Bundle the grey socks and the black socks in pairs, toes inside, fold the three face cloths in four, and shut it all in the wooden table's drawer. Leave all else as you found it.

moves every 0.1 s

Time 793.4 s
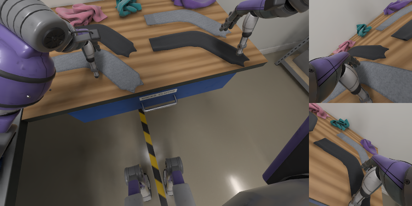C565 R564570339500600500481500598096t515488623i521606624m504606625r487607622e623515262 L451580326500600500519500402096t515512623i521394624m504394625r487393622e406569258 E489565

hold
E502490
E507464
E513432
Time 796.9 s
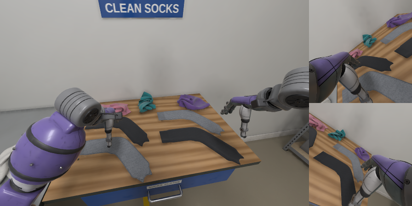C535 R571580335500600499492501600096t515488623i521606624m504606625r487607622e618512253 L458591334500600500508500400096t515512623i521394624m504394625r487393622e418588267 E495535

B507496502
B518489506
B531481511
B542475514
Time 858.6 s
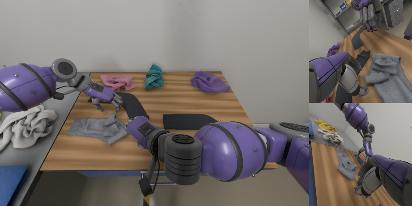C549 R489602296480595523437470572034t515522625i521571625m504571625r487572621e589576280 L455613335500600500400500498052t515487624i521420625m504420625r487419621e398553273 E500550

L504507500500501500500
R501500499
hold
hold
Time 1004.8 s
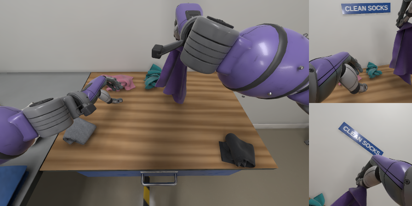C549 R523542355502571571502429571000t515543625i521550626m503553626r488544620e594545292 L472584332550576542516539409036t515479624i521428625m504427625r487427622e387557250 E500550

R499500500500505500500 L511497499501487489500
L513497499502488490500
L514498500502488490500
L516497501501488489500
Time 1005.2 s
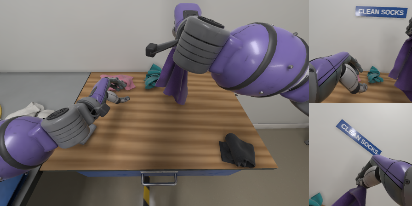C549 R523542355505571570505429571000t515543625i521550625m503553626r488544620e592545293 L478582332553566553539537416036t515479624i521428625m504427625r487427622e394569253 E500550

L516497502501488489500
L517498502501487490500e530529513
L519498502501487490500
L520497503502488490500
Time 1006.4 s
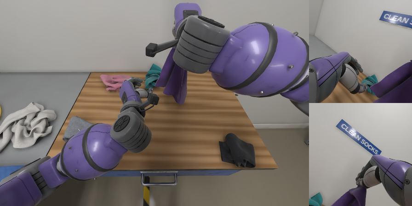C549 R523542355505571570505429571000t515543625i521550625m503553626r488544620e592545293 L496578336546546576579518442036t515479624i521428625m504427625r487427622e429594263 E500550

hold
hold
hold
hold
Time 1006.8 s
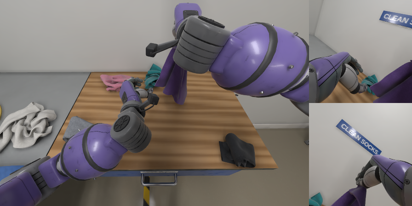C549 R523542355505571570505429571000t515543625i521550625m503553626r488544620e592545293 L496578336546546576579518442036t515479624i521428625m504427625r487427622e429594263 E500550

hold
hold
hold
hold
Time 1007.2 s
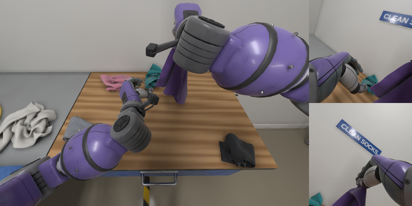C549 R523542355505571570505429571000t515543625i521550625m503553626r488544620e592545293 L496578336546546576579518441036t515479624i521428625m504427625r487427622e429594263 E500550

hold
hold
hold
hold
L502501502
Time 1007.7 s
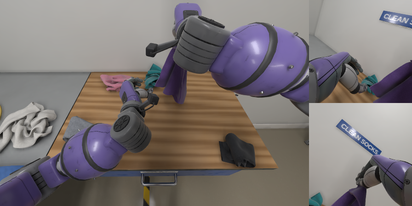C549 R523542355505571570505429571000t515543625i521550625m503553626r488544620e592545293 L496579336546546576579518441036t515479624i521428625m504427625r487427622e429594263 E500550

L504502505
L506503508
L508504510
L510504511
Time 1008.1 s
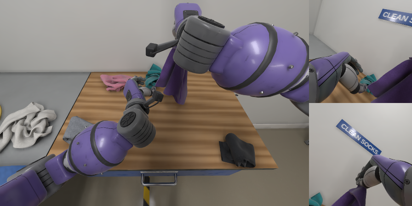C549 R523542355505571570505429571000t515543625i521550625m503553626r488544620e592545293 L499580340546546576579518441036t515479624i521428625m504427625r487427622e432594265 E500550

L511505512
L510505511
L509504510e508498507
L507503508
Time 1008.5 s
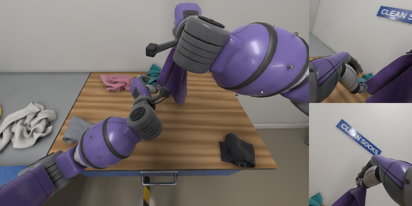C549 R523542355505571570505429571000t515543625i521550625m503553626r488544620e592545293 L503582345546545576579518442036t515479624i521428625m504427625r487427622e436594267 E500550

L505503506
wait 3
L500500500
hold
L501501501
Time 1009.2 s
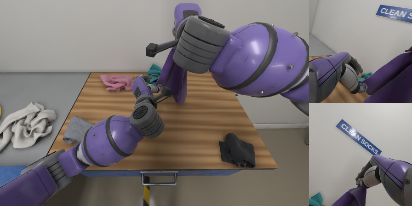C549 R523542355505571570505429571000t515543625i521550625m503553626r488544620e592545293 L504582346546546576579518441036t515479624i521428625m504427625r487427622e437594268 E500550

L502501503
L503502504
L503503505
L504504506
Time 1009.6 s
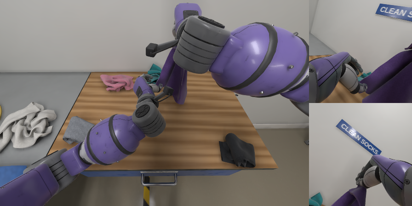C549 R523542355505571570505429571000t515543625i521550625m503553626r488544620e592545293 L505584348546546576579518441036t515479624i521428625m504427625r487427622e438594268 E500550

L504504507
L504504506
L503503506
L502503504
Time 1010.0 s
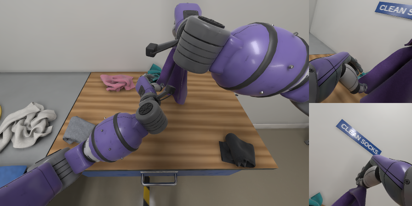C549 R523542355505571570505429571000t515543625i521550625m503553626r488544620e592545293 L507585351546546576579518441036t515479624i521428625m504427625r487427622e440594269 E500550

L502502503
hold
hold
hold
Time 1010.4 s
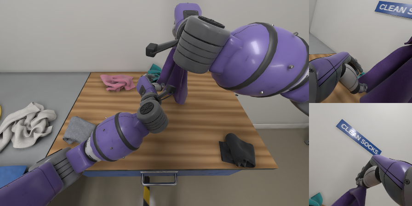C549 R523542355505571570505429571000t515543625i521550625m503553626r488544620e592545293 L507585351546546576579518441036t515479624i521428625m504427625r487427622e441594270 E500550

hold
Lt500497500i500502500m500502500r500503500
Lt500495500i500504500m500505500r500505500
Li500504500r500505500
Lt500496500i500504500m500505500r500506500
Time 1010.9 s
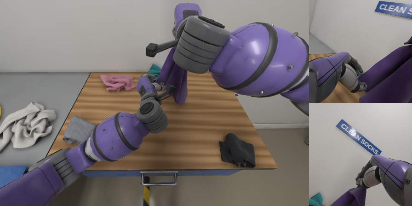C549 R523542355505571570505429571000t515543625i521550625m503553626r488544620e592545293 L507585351546546576579518441028t515474624i521431625m504431625r487432622e441594270 E500550

Lt500496500i500504500m500505500r500506500
Lt500496500i500504500m500505500r500506500
Lt500496500i500504500m500505500r500506500
Lt500496500i500504500m500505500r500506500
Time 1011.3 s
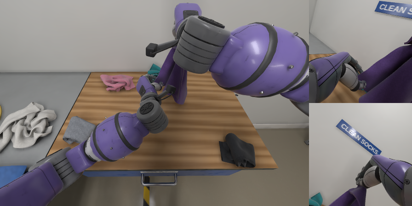C549 R523542355505571570505429571000t515543625i521550625m503553626r488544620e592545293 L507585351546546576579518441018t515470624i521436625m504437625r487439622e441594269 E500550

Lt500496500i500505500m500505500r500506500
Lt500496500i500505500m500505500r500506500
Lt500496500i500505500m500505500r500506500
Lt499496500i500505500m500505500r500506500
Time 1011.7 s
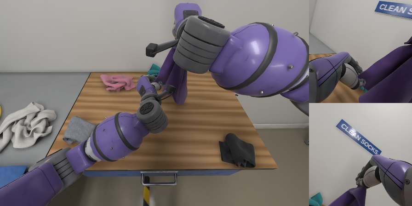C549 R523542355505571570505429571000t515543625i521550625m503553626r488544620e592545293 L507585351546546576579518441007t516465624i521442625m504444625r487447622e441594269 E500550

Lt499495500i500505500m500505500r500506500
Lt500495500i500505500m500505500
Lt500495500i500506500m500505500
Lt500493500i500506499m500506500
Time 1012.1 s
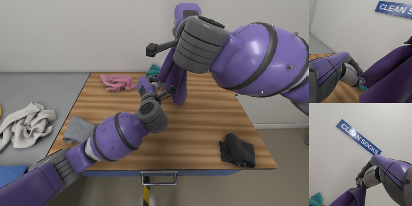C549 R523542355505571570505429571000t515543625i521550625m503553626r488544620e592545293 L507585351546546576579518441000t515462625i521446626m504448626r487453622e441594269 E500550

Lm500503499
Lt501486496i499508497m500505497
Lt502478491i499513495m501508495
Lt503473488i498517493m501510495
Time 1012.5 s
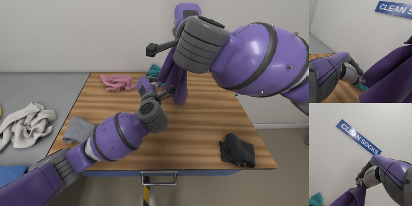C549 R523542355505571570505429571000t515543625i521550625m503553626r488544620e592545293 L507585351546546576579518441000t515461626i522447626m504450626r487453622e441594269 E500550

hold
hold
Lt504474489
hold
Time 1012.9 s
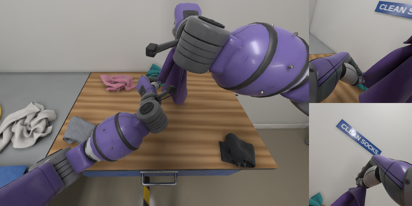C549 R523542355505571570505429571000t515543625i521550625m503553626r488544620e592545293 L507585351546546576579518441000t513461625i518448626m503451626r487453622e441594270 E500550

hold
hold
hold
hold
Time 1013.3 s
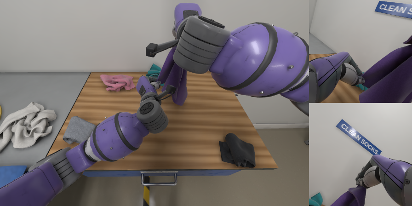C549 R523542355505571570505429571000t515543625i521550626m503553626r488544620e592545293 L507585351546546576579518441000t513461625i518448626m503451626r487453622e441594270 E500550

hold
hold
hold
hold
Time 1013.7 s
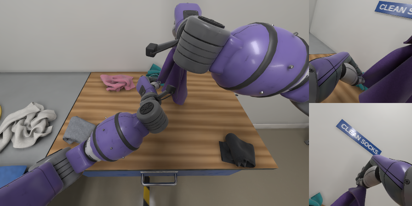C549 R523542355505571570505429571000t515543625i521550626m503553626r488544620e592545293 L507585351546546576579518441000t513461625i518448626m503451626r487453622e441594270 E500550

hold
hold
R502500500500499500500 L499499500500501502500
R503500500499498500500 L497498501500503505500
R505500500498497499500 L496496501500506507500e485491506
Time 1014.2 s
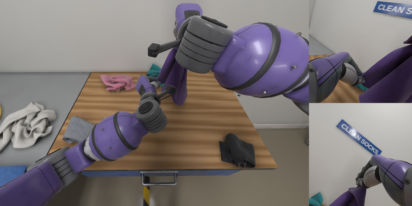C549 R524542355504571570504430571000t515543625i521550626m503553626r488544620e593545292 L507585351546547575577521440000t513461625i518448626m503451626r487453622e440593270 E500550

R507500500498497499500 L494494500500507508500
R508501500498496500500 L493493500500508510500
R509501499497495500500 L493492501499509511500
R510501499497495500500 L493491501499510512500
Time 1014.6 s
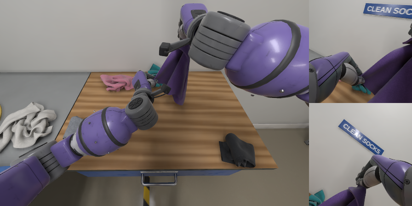C549 R527542355501574568499432574000t515543625i521550626m503553626r488544620e599545289 L504583351547554569566531431000t514461625i517447626m503451626r487453622e432588273 E500550

R510502500497496500500 L492490501500510512500
R510504500497496499500 L492490501500509511500
R510504499497495499500 L492489501499509511500
R509504499498495500500 L493488501499510512500e481479508
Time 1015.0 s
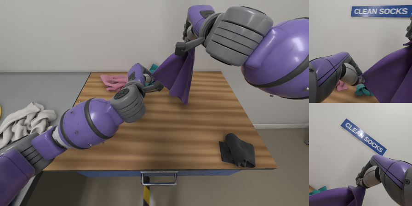C549 R531544354497577564494436577000t516543625i521550626m503553626r488544620e605544284 L501578351546563562549540422000t514461625i517447626m503451626r487453622e424582275 E500550

R509504499498496500500 L493488501500509512500e481478508
R509505499497495500500 L493487501500509512500
R508506499497495500500 L494488501499510511500
R509506500497496499500 L495487501499510511500
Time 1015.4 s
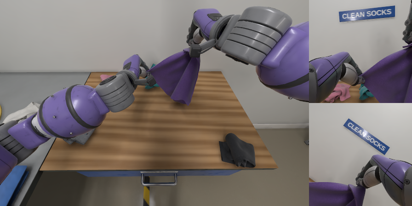C549 R535546354492579561488439578000t516543625i521550626m503553626r488544620e610544279 L498573351543571555529547417000t514461625i517447626m503452626r487453622e416572278 E500550

R508506500497496499500e511495489 L495486501499509512500
R507507499497495500500 L496486501499509512500
R507507499497495500500t503528486 L497487501499510511500
R506507499497496499500 L497487501499510511500
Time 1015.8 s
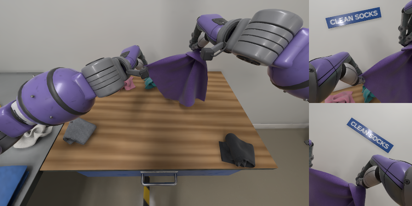C549 R538550353489582556482442580000t516543624i521550626m503553626r488544620e614542275 L496568352537579549508549413000t515461625i517447626m503452626r487453622e412563281 E500550

R505506499498496499500 L497486501500509512500
R505507500497495500500 L497486502500509512500
R505506500497495500500 L499486502499509511500
R504506499497496499500 L500487501499509511500
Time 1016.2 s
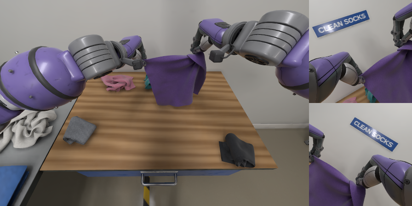C549 R539553353485584552476446581000t516543624i521550626m503553626r488544620e617542271 L495562352529585543488548413000t515461625i517447626m503452626r487453622e410555284 E500550

R503506499497496499500 L500487501500510512500e498476507
R502505500498496499500 L500489501500509511500
R502504500498496499500 L500490501499507509500
R503504500498497499500 L500492501499506507500
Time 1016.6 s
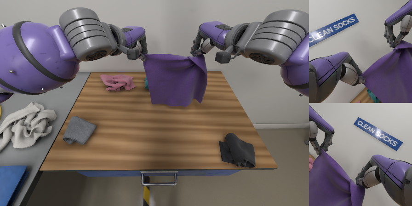C549 R540554352483586548471449581000t516544624i521551626m503553626r488544620e618541270 L496557352521590540469544416000t515460625i517447626m503452626r487453622e409546286 E500550

R502503500498498500500 L500495501500504505500
L499497501500502503500
hold
hold
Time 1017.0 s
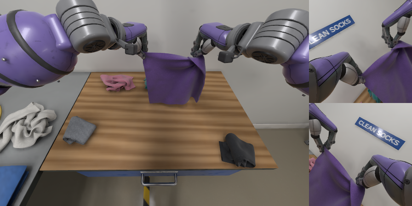C549 R540555352482587547469450581000t516544624i521551626m503553626r488544620e618541269 L496555352518591539463542417000t516460625i517447626m503452626r487453622e410544287 E500550

hold
hold
hold
hold
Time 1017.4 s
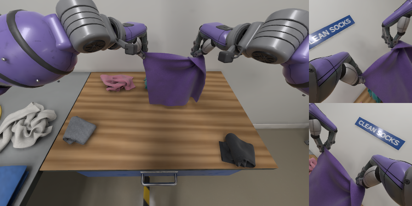C549 R540555352482587547469450581000t516544624i521551626m503553626r488544620e618541269 L496555352518591538463542417000t516460625i517447626m503452626r487453622e410544287 E500550

hold
hold
hold
hold
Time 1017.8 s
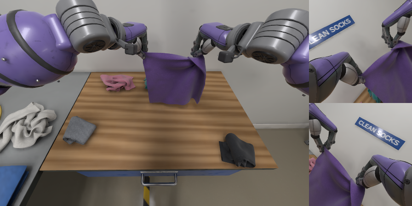C549 R540555352482587547469450581000t516544624i521551626m503553626r488544620e618541269 L496555352518591538463542417000t516460625i517447626m503452626r487453622e410544287 E500550

hold
hold
hold
hold
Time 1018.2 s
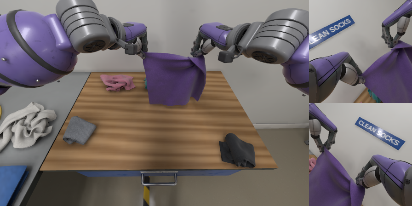C549 R540555352482587547469450581000t516544624i521551626m503553626r488544620e618541269 L496555352518591538463542417000t516460625i517447626m503452626r487453622e410544287 E500550

hold
hold
hold
hold
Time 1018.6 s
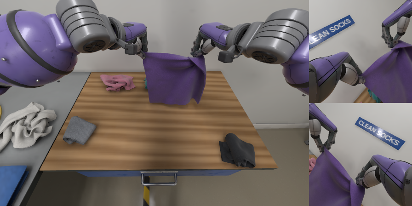C549 R540555352482587547469450581000t516544624i521551626m503553626r488544620e618541269 L496555352518591538463542417000t516460625i517447626m503452626r487453622e410544287 E500550

hold
hold
hold
hold
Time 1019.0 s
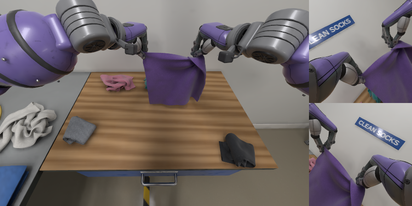C549 R540555352482587547469450581000t516544624i521551626m503553626r488544620e618541269 L496555352518591538463542417000t516460625i517447626m503452626r487453622e410544287 E500550

hold
hold
hold
hold
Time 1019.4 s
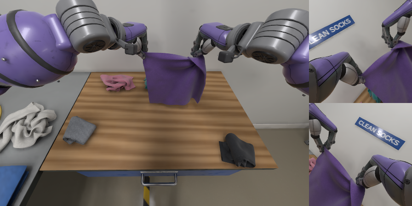C549 R540555352482587547469450581000t516544624i521551626m503553626r488544620e618541269 L496555352518591538463542417000t516460625i517447626m503452626r487453622e410544287 E500550

hold
hold
hold
hold
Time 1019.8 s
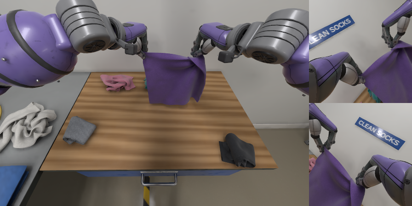C549 R540555352482587547469450581000t516544624i521551626m503553626r488544620e618541269 L496555352518591538463542417000t516460625i517447626m503452626r487453622e410544287 E500550

hold
hold
hold
hold
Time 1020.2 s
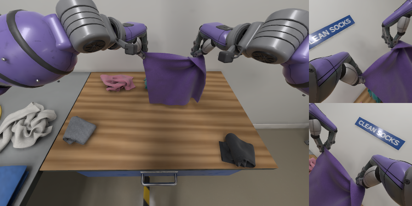C549 R540555352482587547469450581000t516544624i521551626m503553626r488544620e618541269 L496555352518591538463542417000t516460625i517447626m503452626r487453622e410544287 E500550

hold
hold
R501504500501501499500 L500496502500499500500
R500509500502502500500 L501492503
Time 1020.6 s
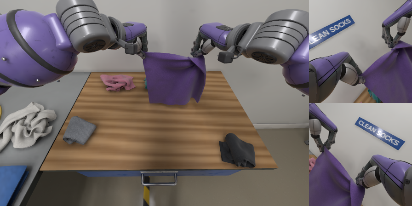C549 R540556352482586547470449581000t516544624i521551626m503553626r488544620e618541269 L496555352517591539463542417000t516460625i517447626m503452626r487453622e410543287 E500550

R500513500503503501500 L503487504500498500500
R499516500504504501500 L505482505500497500500
R497519500504505500500 L508479506500497500500
R494521500504505500500e495514503 L510478506500497500500
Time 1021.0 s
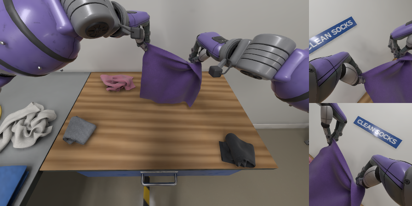C549 R539562352483583553475445579000t516544624i521551626m503553626r488544620e618546269 L498548354516591539465542416000t516460625i517447626m503452626r487453622e414540291 E500550

R492520500505506501500 L512479506500497500500
R490519500505506501500 L514480506501497500500
R490516500504505501500 L515482506501497499500
R490514500504504501500 L515484505500497499500
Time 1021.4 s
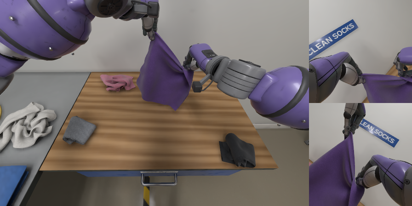C549 R535568353486579560482439577000t516544624i521551626m503553626r488544620e614554271 L504540356515591539468542415000t516460625i517447626m503452625r487453622e422535296 E500550

R491511501503504500500 L512488504
R493509501502503500500 L509491503501498500500
R496506500 L504494502e505493502
R499504499500501500500
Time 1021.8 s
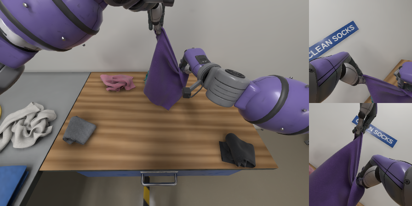C549 R532571353487576563485436575000t516544624i521551626m503553626r488544620e611558272 L508537357513591540470542414000t516461625i517447626m503453625r487453622e426532298 E500550

L500497500
L500498500500500499500
hold
hold
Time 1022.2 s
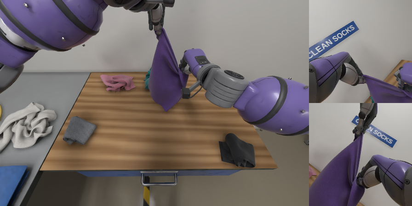C549 R532571353487576563486435575000t516545624i521551626m503553626r488544620e610558273 L508538357514591540470542414000t516461625i517447626m503453625r487453622e426533298 E500550

hold
hold
hold
hold
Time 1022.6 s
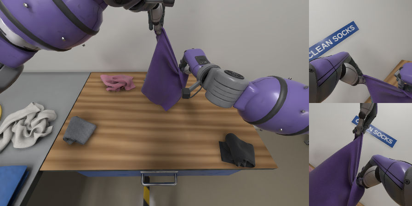C549 R532571353487576563486435575000t516545624i521551626m503553626r488544620e610558273 L508537357514591540470542414000t516461625i517447626m503453625r487453622e426533298 E500550

hold
hold
hold
hold
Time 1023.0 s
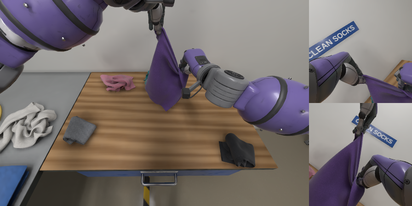C549 R532571353487576563486435575000t516545624i521551626m503553626r488544620e610558273 L508537357514591540470542414000t516461625i517447626m503453625r487453622e426533298 E500550

hold
hold
hold
hold
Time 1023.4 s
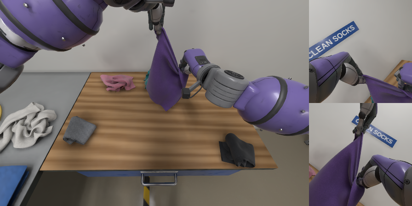C549 R532571353487576563486435575000t516545624i521551626m503553626r488544620e610558273 L508537357514591540470542414000t516461625i517447626m503453625r487453622e426533298 E500550

hold
hold
hold
hold
